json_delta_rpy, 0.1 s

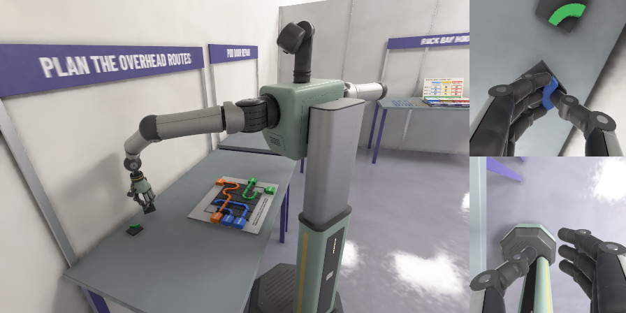R 278 -456 964, -4 -4 -100, -62 -78 5, 26, tips 0 -23 145, 23 21 146, 0 21 146, -23 21 146. L 489 598 889, -4 -3 -100, 71 71 -5, 7, tips 0 12 144, 23 -5 146, 0 -13 146, -23 -6 146. Base. Camera -557 706 1550, 77 -48 -41, -55 -83 -6

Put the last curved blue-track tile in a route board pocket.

{"left": {"position": {"x": -11.3, "y": -19.1, "z": 2.5}, "rotation": {"roll": -0.1, "pitch": 0.2, "yaw": -9.3}, "grip": 0.00}}
